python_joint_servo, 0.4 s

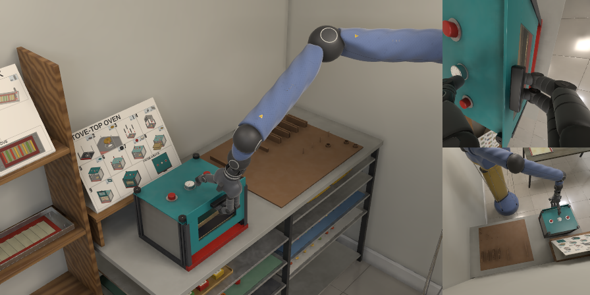R joints 96 -7 -127 63 -64 -2 14, 957 102 207, 33 -20 -92, -79 47 -39, 93, tips 0 -107 161, 15 8 161, -15 7 160. Torso joints 901. Base. Camera 594 1622 1440, 19 -82 -54, -98 -21 -2
arm.servo_j([1.670, -0.114, -2.210, 1.108, -1.116, -0.027, 0.244])
arm.gripper.move(0.093)
arm.move_thumb(0.000, -0.107, 0.161)
arm.move_index(0.015, 0.008, 0.161)
arm.move_middle(-0.015, 0.007, 0.160)
torso.move(0.901)
base.move(0.000, 0.000, 0.000)

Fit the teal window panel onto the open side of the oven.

arm.servo_j([1.606, -0.141, -2.200, 1.113, -1.168, -0.247, 0.294])
arm.gripper.move(0.091)
arm.move_thumb(0.000, -0.108, 0.161)
arm.move_index(0.015, 0.006, 0.160)
arm.move_middle(-0.015, 0.007, 0.159)
torso.move(0.902)
